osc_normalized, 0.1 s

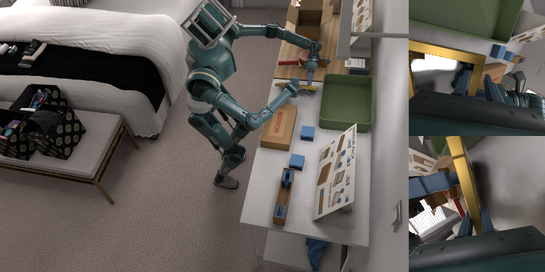R 480 110 895, 2 73 -68, -3 -68 -73, 18. L 556 120 922, -3 -70 -72, -3 -72 70, 34. Base. Camera 635 -1440 2491, -29 55 -78, 95 27 -17

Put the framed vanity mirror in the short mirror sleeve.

[0.000, 0.000, 0.000, 0.000, 0.000, 0.000, 0.99, -0.009, 0.072, 0.092, -0.007, -0.002, 0.000, 0.39, 0.000, 0.000, 0.000]
